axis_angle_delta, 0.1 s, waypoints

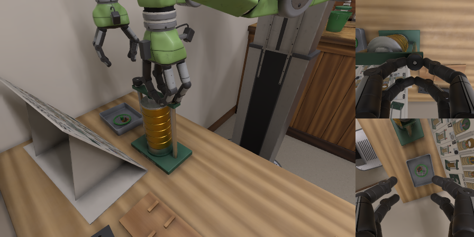R 582 -211 261, 0 0 -100, 97 -24 0, 60, tips 18 -38 147, 18 38 147, -18 38 147, -18 -38 147. L 604 48 237, 0 0 -100, -7 100 0, 23, tips 18 19 147, 18 -20 147, -18 -6 142, -18 5 142. Camera 830 355 464, -51 -61 -60, -75 66 -3

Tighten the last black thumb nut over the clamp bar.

right position: -0.1 0.0 0.1; gripper: 6.1; thumb: 0.0 0.0 0.0; index: 0.0 0.0 0.0; middle: 0.0 0.0 0.0; ring: 0.0 -0.1 0.0
left position: -0.2 -0.6 0.2; rotation: 0.00 0.00 -1.00 17.9; gripper: 0.9; thumb: 0.0 -1.9 -0.8; index: 0.0 2.6 -1.1; middle: 0.0 0.9 -0.4; ring: 0.0 -0.9 -0.4
